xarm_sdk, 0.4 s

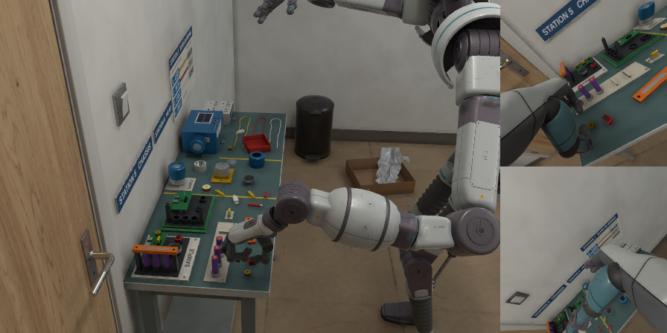R 604 25 1373, 46 73 -51, 70 -65 -30, 119, tips 21 -14 152, 30 130 154, 6 130 155. L 635 556 848, 0 1 -100, -100 -1 0, 16, tips 25 -33 133, 26 -83 135, 8 -54 93. Base. Camera 503 1614 1807, 10 -85 -52, -99 -11 -1
right.set_servo_cartesian([603.5, 25.4, 1373.3, -149.6, -53.4, 21.7])
right.set_gripper_position(850)
right.move_thumb(21.3, -13.6, 151.9)
right.move_index(29.9, 129.6, 153.6)
right.move_middle(5.7, 130.2, 154.5)
left.set_servo_cartesian([634.8, 555.7, 847.8, 180.0, 0.6, -89.5])
left.set_gripper_position(112)
left.move_thumb(24.5, -32.6, 132.9)
left.move_index(25.6, -83.3, 135.0)
left.move_middle(8.2, -54.1, 92.9)
base.move(0.0, 0.0, 0.0)

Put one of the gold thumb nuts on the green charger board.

right.set_servo_cartesian([603.5, 25.4, 1372.5, -149.6, -53.4, 21.7])
left.set_servo_cartesian([635.2, 555.5, 834.2, 179.9, 0.2, -89.5])
left.set_gripper_position(113)
left.move_thumb(24.3, -32.1, 132.8)
left.move_index(25.4, -83.4, 135.1)
left.move_middle(8.2, -54.5, 92.9)
